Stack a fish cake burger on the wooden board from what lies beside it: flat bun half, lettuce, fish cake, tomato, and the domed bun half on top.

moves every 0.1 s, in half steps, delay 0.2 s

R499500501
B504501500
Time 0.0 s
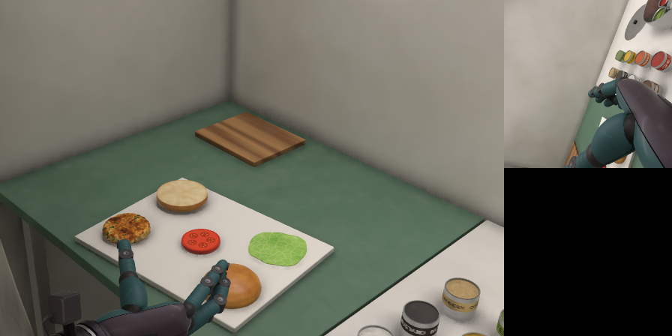C529 R480630428510484598597522494096t515488623i521606624m504606625r487607622l472604602e430550387

B514503500
B529506500
B542509500
B552512501
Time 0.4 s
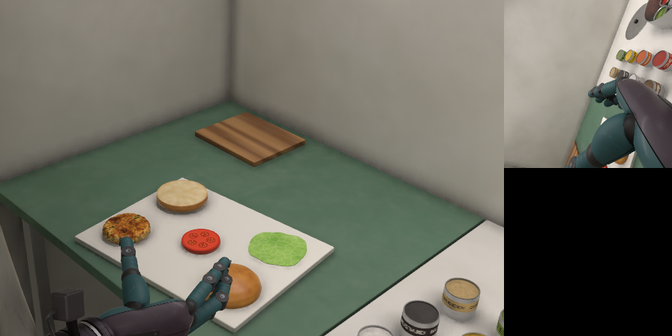C529 R483630435510484598597522494096t515488623i521606624m504606625r487607622l472604602e432550392

B557513501
B558513500
B556513500
B550512500
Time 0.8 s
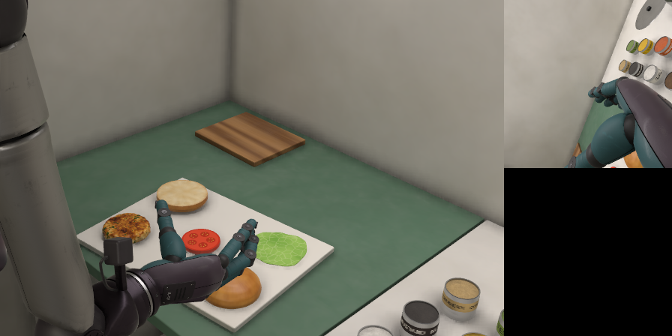C529 R491630456510484598597522494096t515488623i521606624m504606625r487607622l472604602e441550415

B540509500
B528506500
B514503500
hold
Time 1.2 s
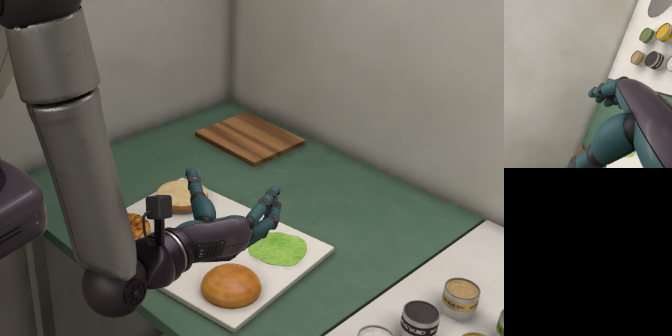C529 R498630474510484598597522494096t515488623i521606624m504606625r487607622l472604602e447550432

hold
hold
hold
hold
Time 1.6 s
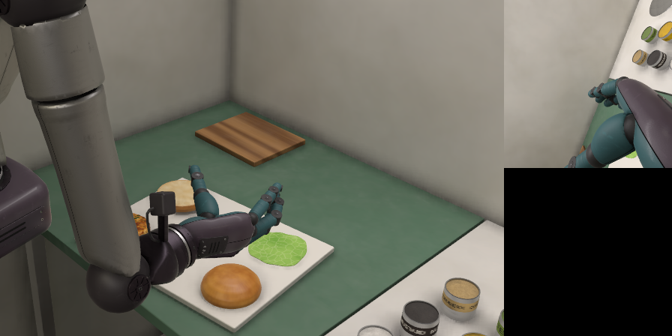C529 R498630473510484598597522494096t515488623i521606624m504606625r487607622l472604602e448550432

hold
hold
hold
Rt500498500i500503499m500501500
Rt500491496i500510495m500506497r500503499l500501499
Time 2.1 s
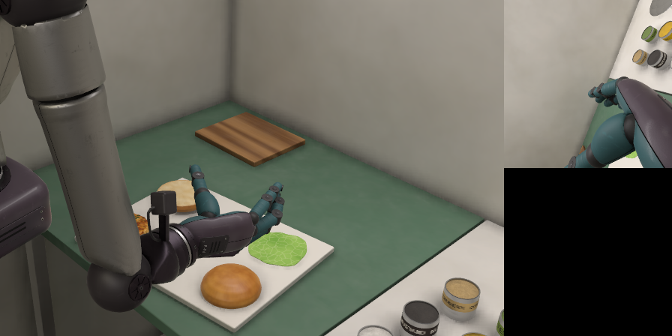C529 R498630474510484598597522494096t515487623i521606624m504606625r487607622l472604602e448550433

Rt499484491i500517490m500513492r500510495l499506496
Rt501481487i500519486m500518487r500516489l498513490
Rt500484488i500516488m500517487r500517488l498516486
Rt500491492i500511490m500512491r500511491l498515486
Rt497496496i500504495m500506495r500508493l499509490
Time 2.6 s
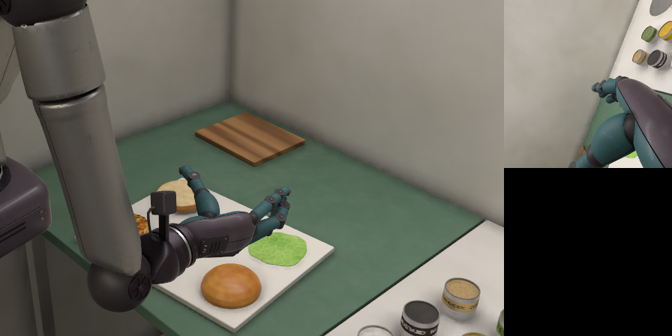C529 R498630474510484598597522494096t515467610i521625612m504625613r487622612l471615594e448550433

Rr500505495
Rt500500499l499504496
Rt502500499l499503496
R496498504499496501500
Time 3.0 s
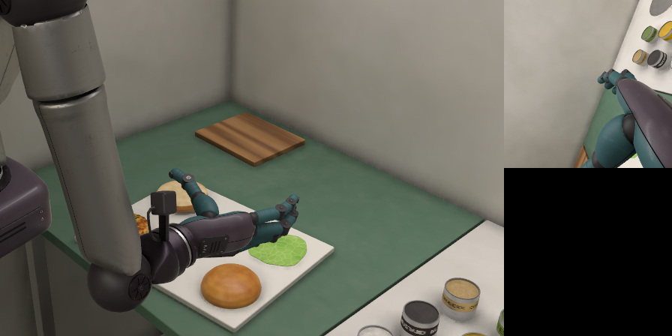C529 R498630474510484598597522494096t513464606i521629607m504631608r487631604l470623586e448550433

R493498507497492503500t501500500
R489498511494488506500
R483500514490482507500e490484513
R477500517487478510500e486478514
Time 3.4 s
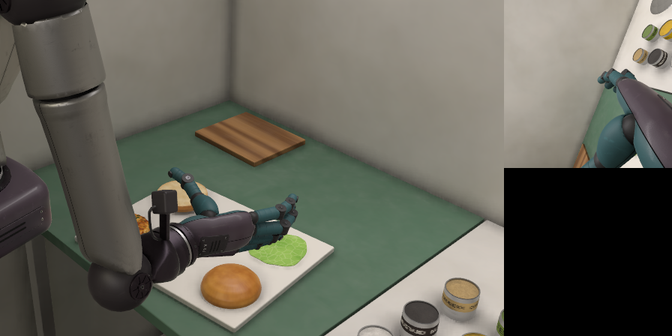C529 R498630475507485599597523496096t515464606i521629607m504631608r487631604l469625583e448549434

R472502517481474513500e483474520
R467504515477470517500e480468525
R462508512471466519500e477466531
R458512505467464521500e474462534
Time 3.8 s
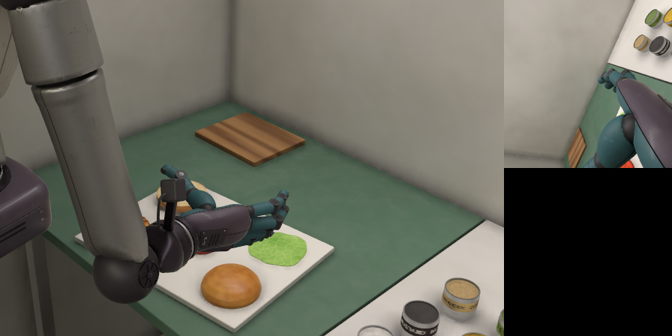C529 R493631477493495600595530508096t515464606i521629607m504631608r487631604l469625583e445545437

R453514495460464522500e470460538
R451516481453466523500e464458543
R449518468443466525500e460456548
R451518453437470525500e457456550
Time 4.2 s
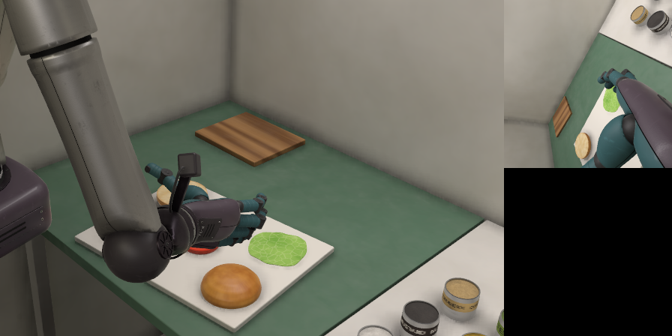C529 R484634477472514595587545519096t515464606i521629607m504631608r487631604l469625583e440539443

R456516434430472523500e453456555
R461510415422476520500e448458556
R469510402414478515500e448460559
R484518404407472505500e454466562
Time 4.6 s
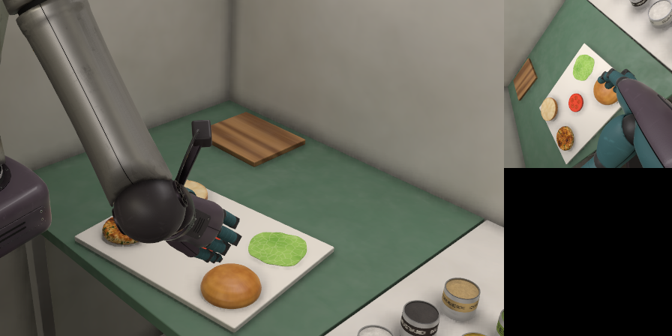C529 R477638468456538581578562514096t515464606i521629607m504631608r487631604l469625583e432531451

R504532421403460489500e467474560
R532536441404446473500e475480558
R560528461409436461500e478482555
R584510488416424451500e478486552
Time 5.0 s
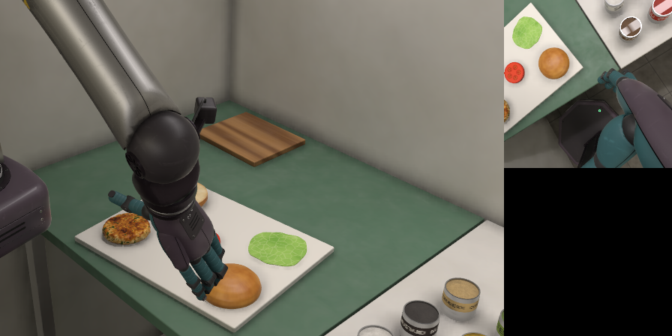C529 R475644450444576534578562491096t515464606i521629607m504631608r487631604l469625583e426526461

R597494525427412445500e475486549
R602482571438400443500e474488545
R596474613453392443500
R583470654465386444500
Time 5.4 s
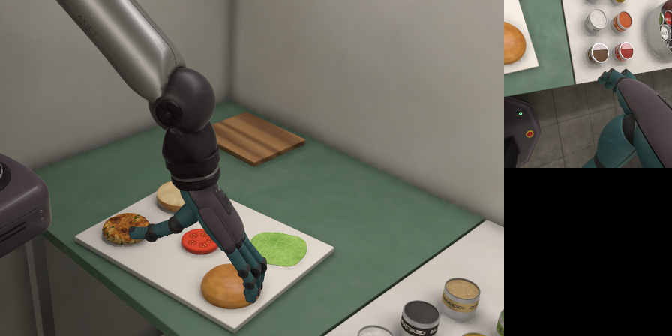C529 R489646447463591480592538505096t515464606i521629607m504631608r487631604l469625583e422524469

R561466686477384447500
R533468711486384452500e471494528
R500470723493384456500e473494524
R462476730502386465500e474496519
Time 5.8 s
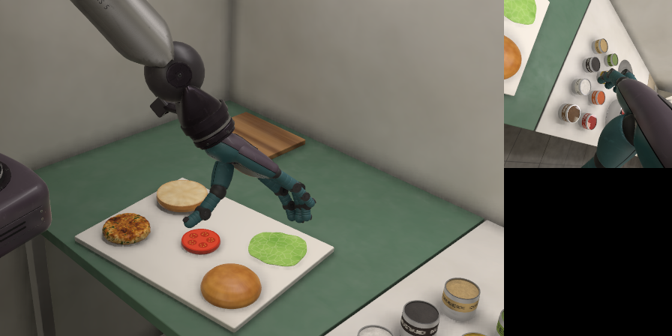C529 R505640471516587454580516558096t515464606i521629607m504631608r487631604l469625583e417523475

R428480721507390473500e474496514
R400484704510396482500e477496511
R380490678511402486500e479498510
R368494651511408492500
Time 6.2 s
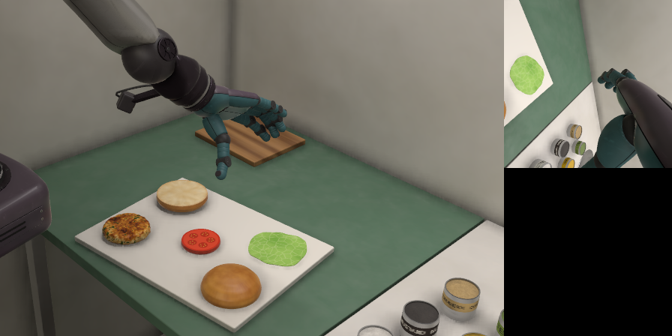C529 R501635510557579479530504595096t515464606i521629607m504631608r487631604l469625583e412522478

R364498624510418496500
R369500597508428500500
R382502574508438503500
R398502552507450504500
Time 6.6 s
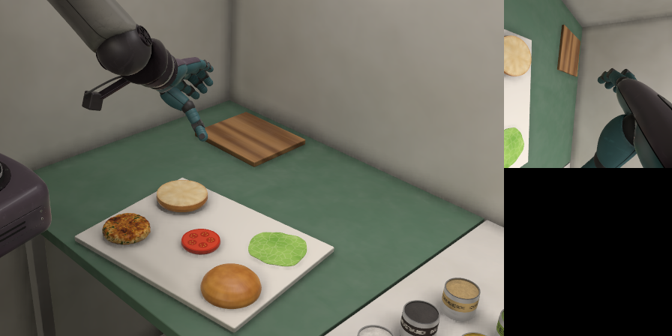C529 R479634536563576515479498598096t515464606i521629607m504631608r487631604l469625583e409522479

R418502536504462504500
R440502522501472504500
R466502511
R486500503501492501500
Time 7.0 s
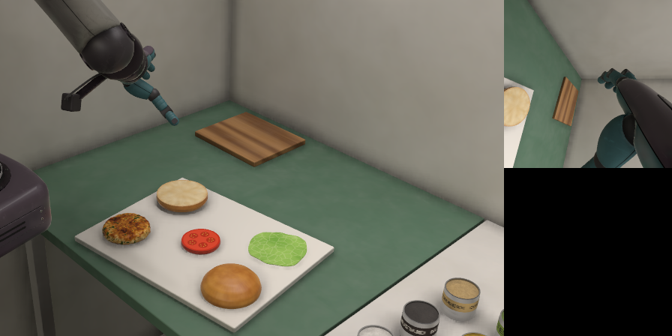C529 R462634546555576534453495588096t515464606i521629607m504631608r487631604l469625583e407521479

hold
R499500499
hold
hold
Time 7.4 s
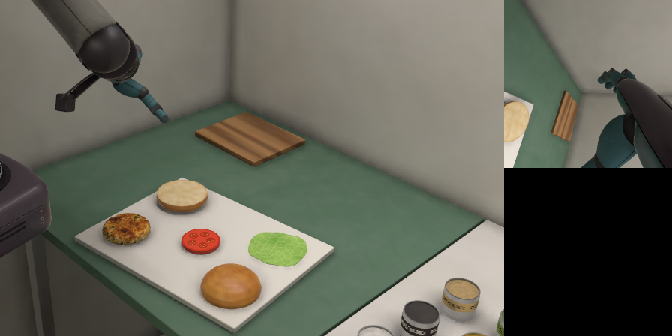C529 R459634547553576537448494585096t515464606i521629607m504631608r487631604l469625583e407521479

hold
hold
hold
R501498496
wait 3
R513502510506500506500r500499501l500500501
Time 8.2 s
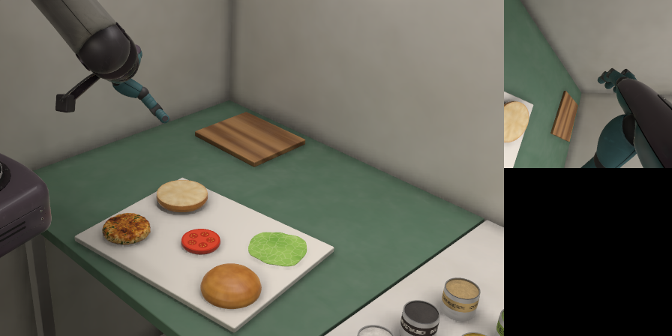C529 R459634547553576537448494585096t515464606i521629607m504631608r487631604l469625583e407521479

R522510520513502510500t500503503i500497503m500496503r500496504l501497504
R529532527511502511500t500507505i500496503m500497502
R528558526508502509500t500503503i500496504m500496504r500496504l501496504
R525584526506500506500t500502503i500495504m500496504r500495504l501497503
R521602524504500504500t500505505i500495504m500496504r500494504l501495505
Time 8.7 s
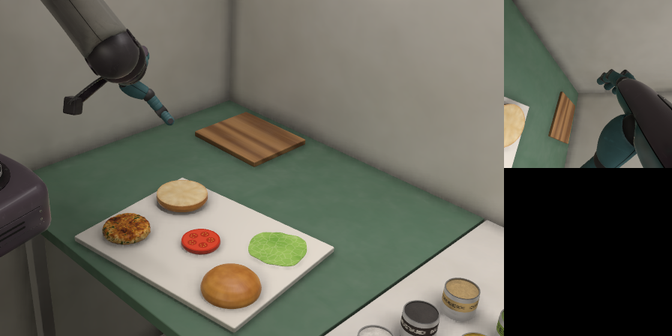C529 R463638551549577541449487585096t515469610i521626610m504627611r487627608l470621589e420523482

R522614526t500503503i500494504m500495504r500494504
R522618526499502499500t500506504i500495504m500495504r500495504l500495504
R522618526494502497500t500508504i500496503m500495504r500496503
R521616524493502496500t500506504i500496504m500495504r500496503
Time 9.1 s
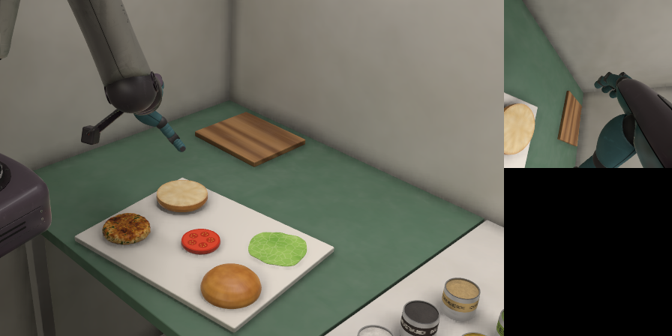C529 R467654555547577542450484585096t515472614i521620615m504622615r487621613l472615595e446535490

R518608524490502496500t500501500i500496502m500495503r500497502
R517596523489502494500t500499500i500497502
R514580520489502494500t500502501i500497501r500499501
R513562516490502493500t500507502i500495502m500497500
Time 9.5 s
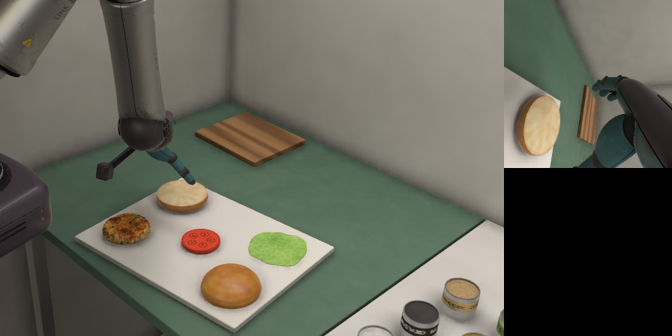C529 R471674560549578538451489586096t515478617i521615619m504616620r488616616l472609599e461550501

R507540510t500499499i501500500m500499500
Rt500499499i500502499l499504497
hold
Rm500501500
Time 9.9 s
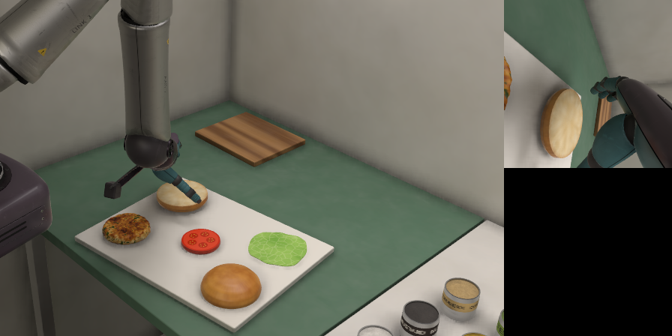C529 R473684563552578534451495587096t515479618i521613620m504614620r488615617l472609599e464556507

Rl500501499
Rl500501499
R499506499
R499520499
R497530500
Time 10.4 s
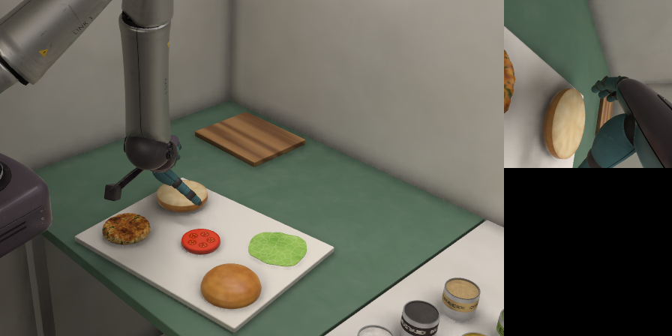C529 R473684563552578534451495587096t515480618i521614619m504615620r488615617l472610598e464556508

R497532500
R496528499
R497522497
R499516499
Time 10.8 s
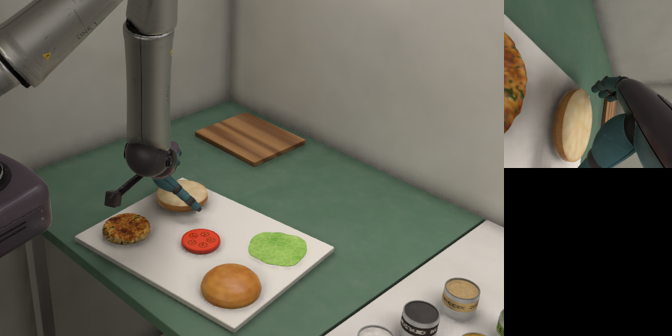C529 R473689563552578534451495587096t515480618i521614619m504615620r488615617l472610598e467561510

hold
hold
hold
Rt500510506i500489506m500489505r500487505l500486508
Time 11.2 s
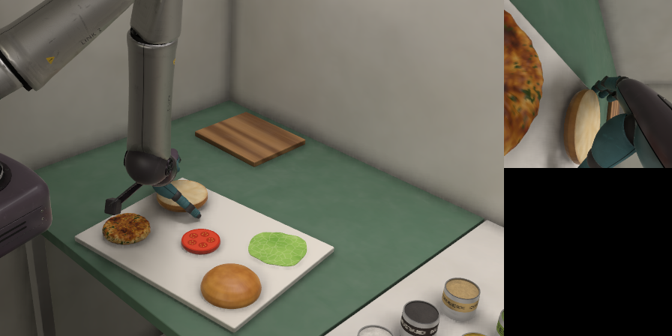C529 R473692563552578534451495587096t515480618i521614619m504615620r488615617l472610598e468563511

hold
Rt500511505i500487505m500489504r500489503l500489506
Rt500512502i500488502m500490501r500493501
Ri500494500m500494500r500495500
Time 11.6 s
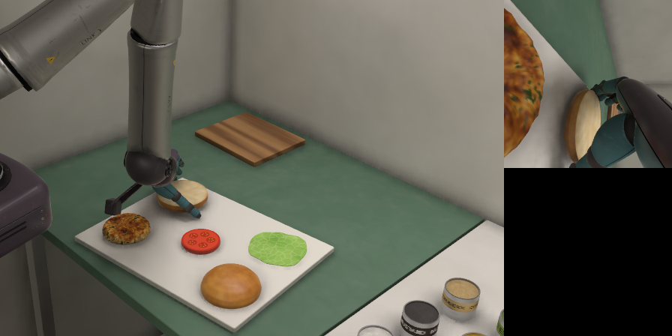C529 R473692563552578534451495587096t514488623i521603625m504604625r488603621l473594607e468563511

Ri500496500m500495500r500495500
Rt501502500i500499500m500499500r500493500l499500500
Rt502507501i500496500m500497500r500493500l500499501
R499498499t502509502i500495501m500497500
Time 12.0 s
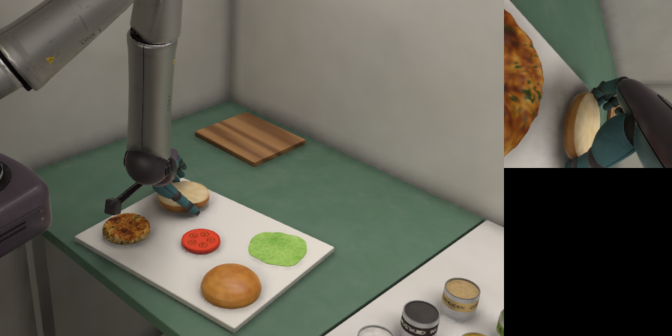C529 R473691563552578534451495587087t513496624i521597625m504598625r488596622l473594608e468563511

R499494499l500499500
R499488499t502507501i500496501m500497500r500498500
R499478499
R499468499
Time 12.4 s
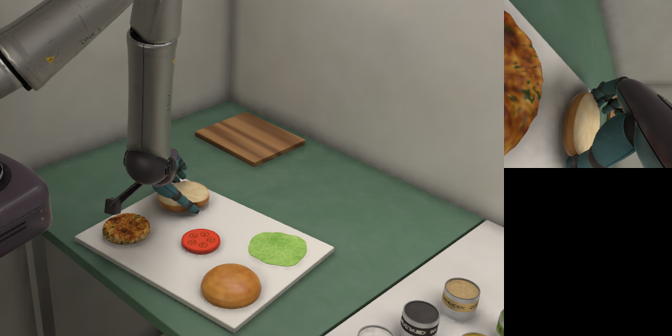C529 R472691563552578534451495587077t515502625i521593626m504595625r488591622l473592608e468563511

R499460499t500503500
R499456499i500498500l500499501
R499456499t500503500m500499500r500499500
R500464497t500502500i500498500
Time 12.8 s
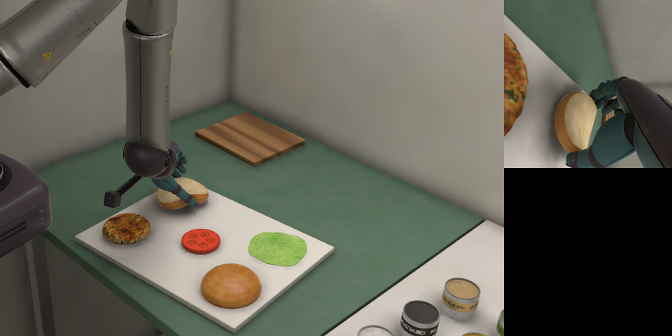C529 R472685563552578534451495587073t515504625i521592626m504593625r488590622l472592608e464557509

Rt500500499r500498500l500498501
hold
Rt500499500m500499500r500498500
R500498500m500498500r500498500l500498500
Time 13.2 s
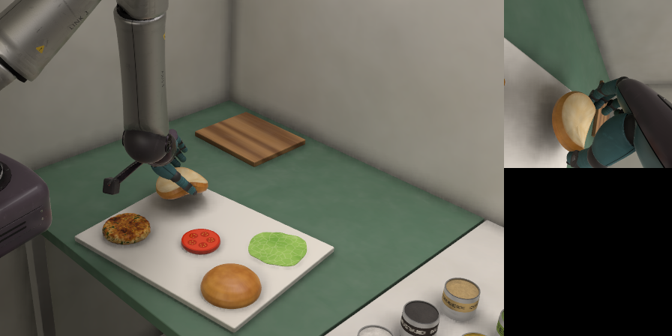C529 R472681563552578534451495587073t515504624i521591626m504593625r488588621l472589609e462553507

hold
hold
hold
R515494513499498499500
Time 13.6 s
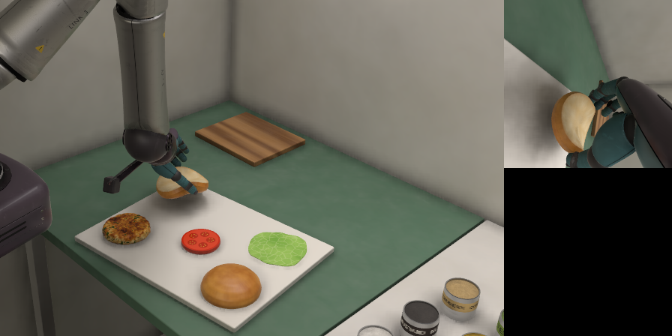C529 R472681563552578534451495587073t515503625i521591626m504591625r488586621l473584611e462553507

R535490530500496497500
R552488553501494499500
R561488569501494499500
R565490584501492499500t500500499
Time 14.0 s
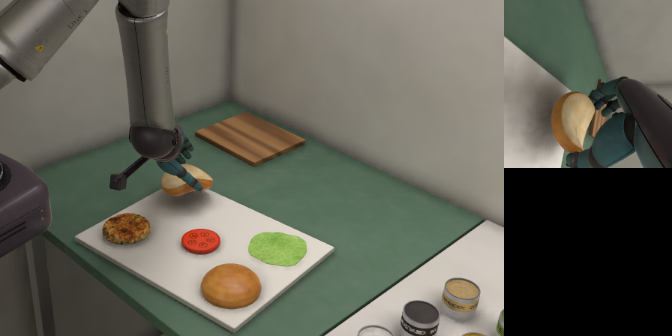C529 R478679569552578535449496586073t515503625i521591626m504591625r488586622l473584611e462553507

R567492597501492499500
R561496605503492497500
R558500608501492496500t500501500r500499500
R552504611501492496500i500498499m500499500l499503499e524554533
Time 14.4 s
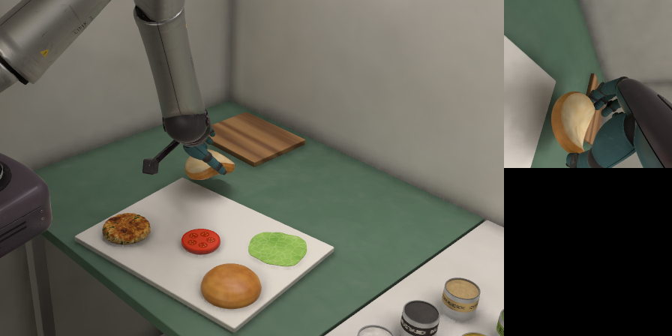C529 R488679583551577537445496584073t515503624i521591626m504591625r488586622l473584611e464557509

R550506614503494497500
R547508614503496497500r500499500l499502499
R542510615503496497500t500502500i500498500m500499500r500498500l499502498
R538514616503496497500
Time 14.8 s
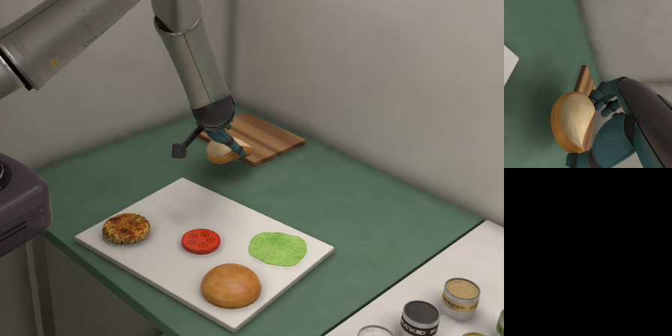C529 R497680603551576540442496582072t515503624i521590625m504590625r488585622l473583611e468567515

R537516615503496497500m500499500
R531516609t500502500m500499500l500501500
R526516598503498497500i500498500m500498500r500499500
R517516584l500499500
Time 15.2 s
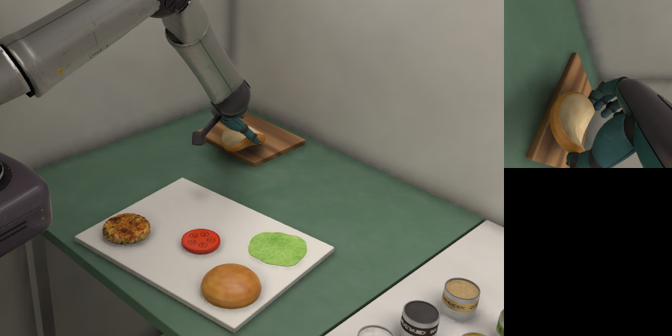C529 R505683625551575542440496580069t515505624i521589625m504589625r488583622l472586609e466578528

R512514564t500502500r500499500l500498500
R505508540i500498500m500499500r500499500
R501504518t500503500
Rm500499500r500499500l500499500
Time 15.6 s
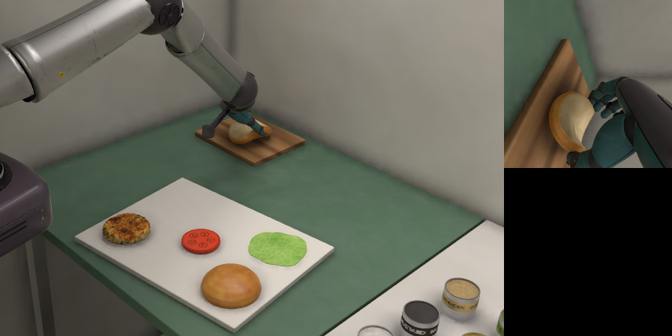C529 R507686635551575542440496580067t515505624i521588625m504588625r488582622l472584609e462588537

Ri500498500
R500498497m500499500r500498500
Rl500499500
Rt500502500i500498500m500499500
hold
Rm500499500
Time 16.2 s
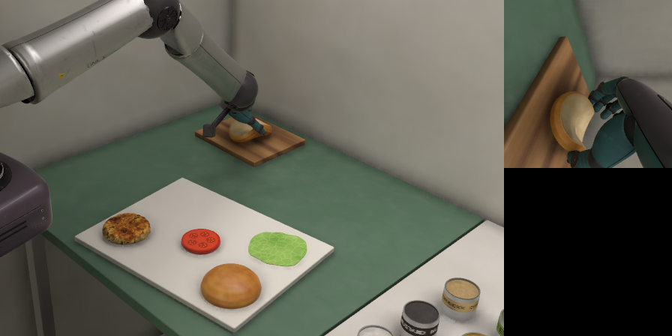C529 R507686636552574543440496580063t515508624i521585625m504585625r487580622l472581609e462588537

Rt500502500i500498500
Rm500499500r499499500l500499500
Rt500502500
Rm500499500
Rr500499500
Rt500502500i500498500
R500504497
R503514497499500499500
R504524499m500499500l500499500
R504526499
R501520499t500499500i500501500m500502500r500503500l500503499
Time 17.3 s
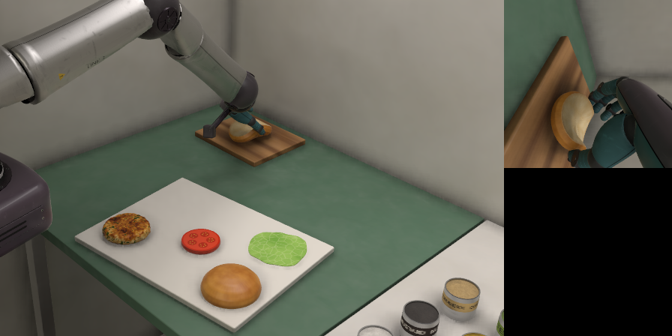C529 R507687636552574542440496580062t515508624i521585625m504585625r487579622l472581609e462590538

R500508497t500488499i500512499m500513499r500516500l500514497
R499498499t500480497i500524496m500523497r500528498l500524492
R500492497t500479496i500524495m500523497r501524498l500525489
R499488499t500483495i500517495m500517496r500519496
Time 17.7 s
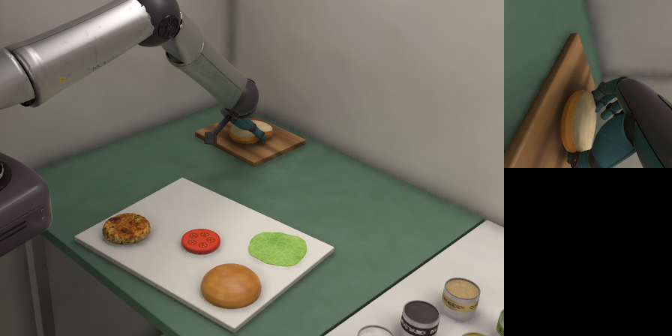C529 R508690636552574542440497580078t515500624i521593625m504593625r487589622l472590608e462592538

R499484499i500507498r500510496l500508495
R499476499i500502499
R499466499t500499500
R500464486501504501500r500501500e504470484
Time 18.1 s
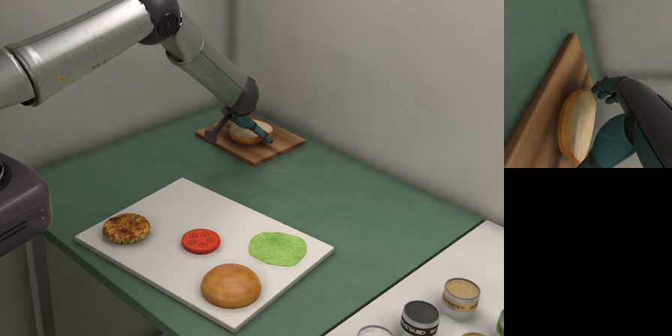C529 R508688636552574542440497580096t515480618i521615619m504614621r487613618l472612597e462590538

R502470462501510507500
R506478432501520513500
R511482405500526517500
R511486391500530520500t500504501i500499500m500499500r500498501l500499501
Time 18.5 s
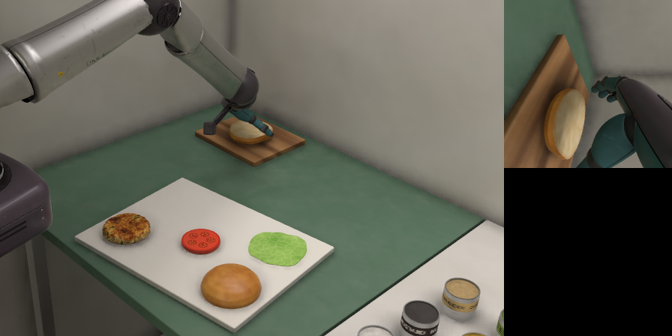C529 R508683631552576540444494583096t515480619i521614619m504615620r487615617l472612597e463584534

R513488384500532520500t500507502i500497501m500498500
R511490386498534521500t500505503i500496503m500495503r500495503l500496503
R511492388498536524500t500501502i500497502m500496503l500494504
R510496390500538525500t500507504i500490505m500490504r500490503l500492505
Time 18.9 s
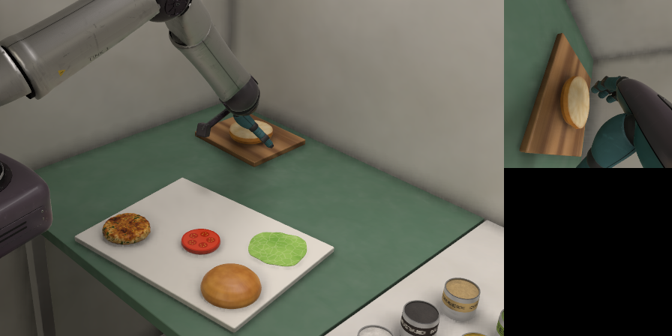C529 R510681612549581531462489592096t515485621i521612620m504612621r487612618l472610598e469574521

R511498388500540525500t500503500i500497501m500499500r500495502l500496503
R513498384500542525500t500503501i500497501m500497501l500498502
R514498380498542527500t500508501i500491501m500491501r500494500l500494503
R513500376498542527500t500507502i500491502m500490502r500488500l500492504
